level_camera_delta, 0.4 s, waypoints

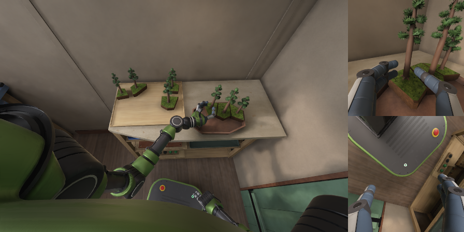R 187 1100 -27, -12 98 16, -57 -20 79, 126, tips 0 -75 146, 12 74 147, -12 74 147. L 209 680 469, 64 8 77, 77 -2 -64, 33, tips 0 26 145, 12 -25 147, -12 -24 146. Camera 1626, 0 86 51, 100 0 0

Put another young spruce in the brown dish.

R500500500t500500500i500500500m500500500 L350499491501463501501t500500500i500500500m500500500
